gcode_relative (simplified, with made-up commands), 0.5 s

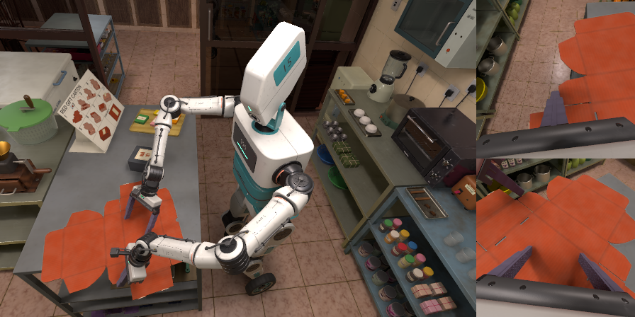R 589 -33 19, 44 27 -86, 52 -86 0, 120. L 677 190 17, 50 0 -87, -1 -100 -1, 0. Base. Camera 502 643 1073, -33 -62 -71, -92 38 9

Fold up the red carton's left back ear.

T1 G91 G1 X-0.5 Y-0.5 Z-1.0 A0.0 B0.0 C0.0 S120.4
T2 G91 G1 X0.2 Y-14.5 Z37.1
